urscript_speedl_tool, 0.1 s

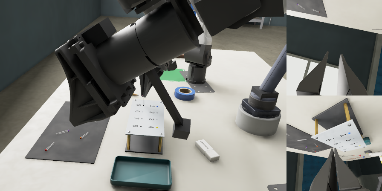R 17 270 578, -29 76 -58, 91 3 -42, 3. L -79 193 327, -79 56 24, -24 8 -97, 24. Camera 350, 2 43 90, 100 -5 0

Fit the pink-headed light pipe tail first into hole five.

speedl(in_tool([0.000, -0.001, 0.011, -0.01, 0.05, 0.00]), a=5) # right
rq_move(255) # right
speedl(in_tool([0.000, 0.000, 0.000, 0.00, 0.00, 0.00]), a=5) # left
rq_move(173) # left
